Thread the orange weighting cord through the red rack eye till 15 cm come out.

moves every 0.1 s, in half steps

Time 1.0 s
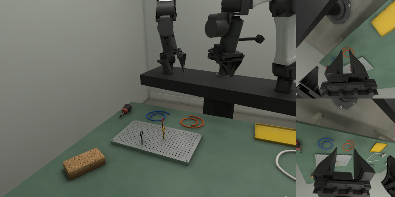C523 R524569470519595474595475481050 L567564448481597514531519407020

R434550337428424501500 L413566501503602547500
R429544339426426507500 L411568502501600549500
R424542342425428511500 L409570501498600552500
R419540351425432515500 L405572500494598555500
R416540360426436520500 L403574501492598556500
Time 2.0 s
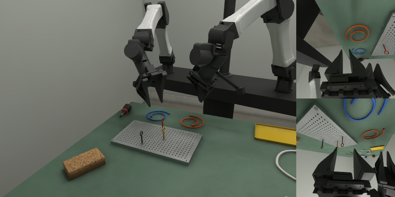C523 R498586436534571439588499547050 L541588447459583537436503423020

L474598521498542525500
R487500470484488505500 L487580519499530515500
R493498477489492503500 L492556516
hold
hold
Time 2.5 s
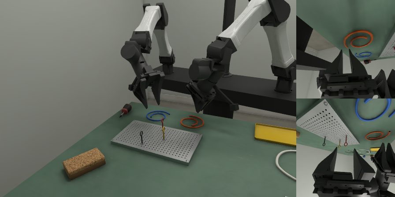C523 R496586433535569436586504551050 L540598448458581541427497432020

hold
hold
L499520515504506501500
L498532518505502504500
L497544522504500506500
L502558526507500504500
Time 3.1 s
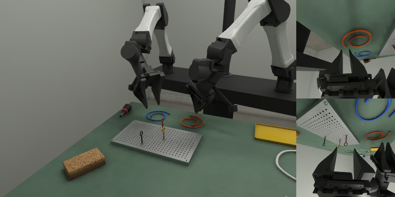C523 R496586433535569436586504551050 L539599448456580541427495432020

L506560527
L505556523506500500500
L504548518507500498500
L503538516
hold
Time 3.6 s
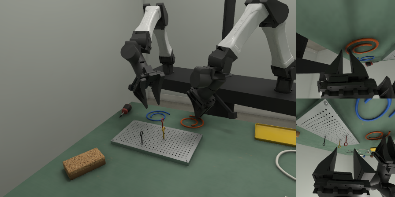C523 R496586433535568436586504551050 L540606450456579542427495432020

hold
L503522516507500498480
hold
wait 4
L499480504508494501500
L490444492511490504500
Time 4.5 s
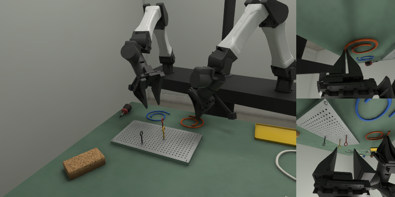C523 R496586433535568436586504551050 L539605450455579542427494432004

L480434479520480504500
L464426463527474507500
L443420437528466516500
L432422418530462523500
L436440413533462521500
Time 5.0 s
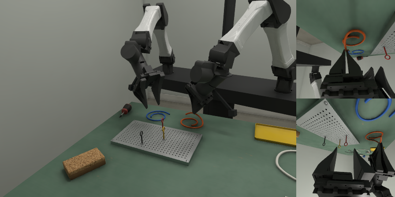C523 R496586433535568436586504551050 L534596442445572542436497423004

L442458413535462520500
L446476410538464519500
L449486407539466517500
L450492403537468516500
L449496401532470517500
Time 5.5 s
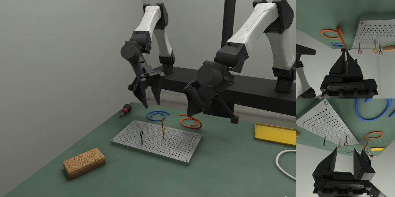C523 R496586433535568436586504551050 L526591425430559540454506411004

L446502408524474516500
L446508423516480514500
L442510460507490511500
L439510494498496506500
L446506516494500504500
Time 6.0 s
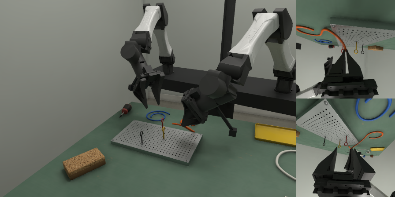C523 R496586433535568436586504551050 L519592413422552536464510407004

L454506523495502503500
L464506520
L475506506496500501500
hold
hold
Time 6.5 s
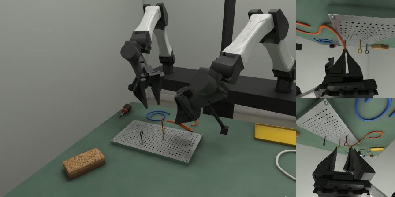C523 R496586433535568436586504551050 L514591417423552537461508408004

R502512494497484497488 L480502489491498503500
R504522501497470495476 L473498493483500507500
R502530501496460492500 L468496496
R497538501495454490500 L466498501485498506500
R494540498494452487500 L466500506486498504500
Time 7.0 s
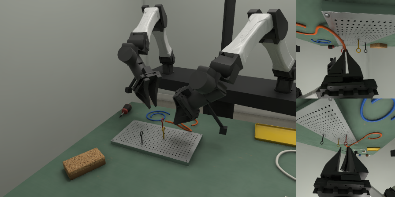C523 R496587432543566439579505561026 L512591417422552534462503408004

R497538497490452486500 L471502505487498502500
R499534491484454484500 L472502501482498503500
R501532490482458485500 L470504501478500501500
R504532487480462485500 L469504504476500503500
R506532481480468485500 L466504508476502503500
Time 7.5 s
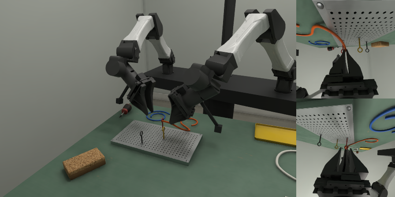C523 R493592429559559445564508576026 L509591419422555531462497408004

R523532474481472487500 L466502514478502503500
R539528471482474490500 L468500515480504504500
R542522476 L475500511
hold
hold
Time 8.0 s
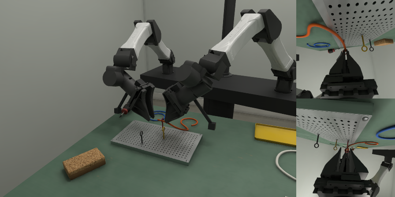C523 R496596425567553448555512583026 L505592422422556528460491409004

L490500492
R511508491495494496500 L492500493
hold
R509510491497496497500
R516510489499498502500
R527512484504500506500
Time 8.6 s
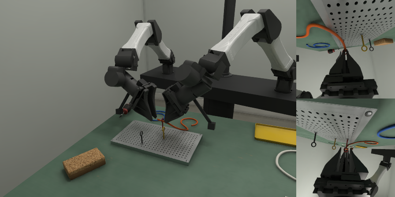C523 R498595425568552448554512583026 L505592422422557527460490409004

R534512482504500508500
R538512481
R528510484504500508500
hold
hold
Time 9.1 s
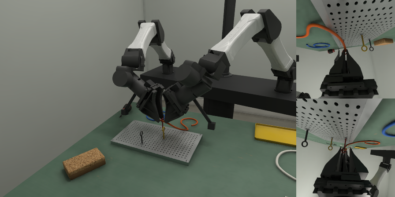C523 R504596423568554450552512585026 L505592422422557527460490409004

R495508496
hold
R495506496501502503474
hold
hold
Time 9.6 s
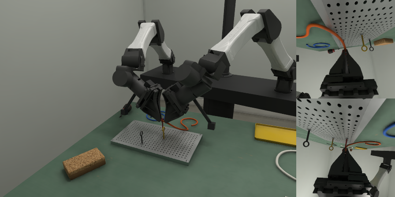C523 R503596422567555450552513584004 L505592422422557527460490409004

R498508499502502501500
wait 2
R501510504505500504500 L495504496496500501520
R496514511507500504500 L499500497
R476522522511498512500 L503468492497502503500
R449528532515498520500 L509434486498502506500
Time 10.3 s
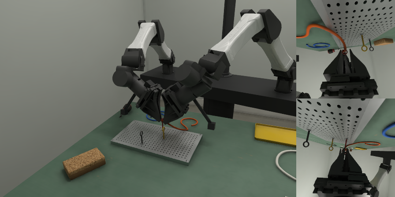C523 R503596423566556450552514584004 L505591422422557527461490409024

R425528541516496528500 L526420485499504504500
R403522544515496537500 L542408489499504502540
R383498548512498546500 L554390482498504506540
R373472553510498554500 L562382478495504509529
R372470556511498556500 L567398482
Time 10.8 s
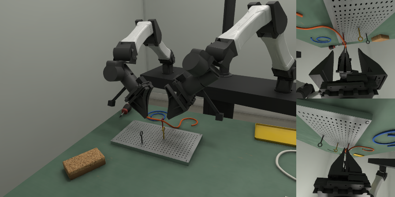C523 R487594428554570453548520585004 L511580418422556527461489409075

R377480558514498553500 L572426492499504504500
R396518560521498545500 L570458500502502501500
R413556560525498532500 L562478504
R437570549524500523500 L546486507
R459574535523498514500
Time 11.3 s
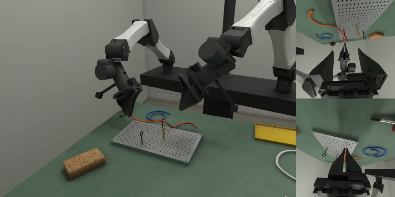C523 R473598437539583461544520587004 L521574416422557526462489408075

R475570523
R486554516513498504500
hold
hold
L513480506
hold
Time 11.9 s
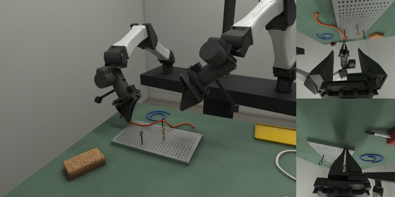C523 R472604439538586466544516589004 L521574416422557526461490408075

R492512506503500503524
hold
R494506506
R494472506496498501500
R494434511490496499540
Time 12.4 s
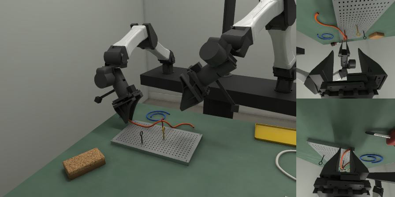C523 R471604439538586466543516589039 L521574416422557527461490408075

R487402519485496501540
R480372527480496504526
R470350532475498506500
R466350533472498508500
R468374532476498509500
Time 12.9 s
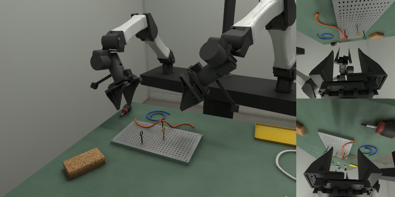C523 R467587443535584458543525587075 L521574416422557527461490408075

R475408530481498506500
R486446523488498504500
hold
R502480507
hold
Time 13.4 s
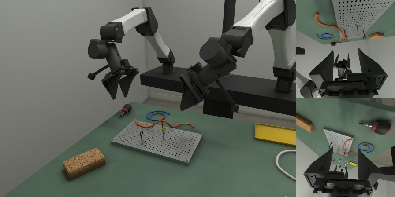C523 R464581447533583455542529586075 L521574416422557527461490408075

hold
hold
R501474498491498501500
hold
hold
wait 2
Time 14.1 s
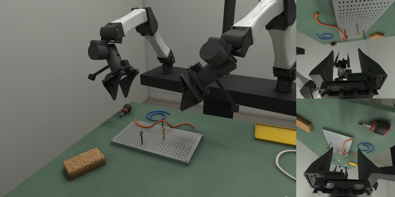C523 R465582447534583456542529586075 L521574416422557527461490408075

hold
hold
hold
hold
hold
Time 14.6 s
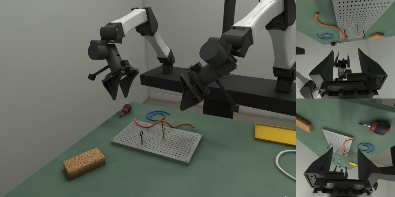C523 R465582447534583456542529586075 L521574416422557527461490408075

done
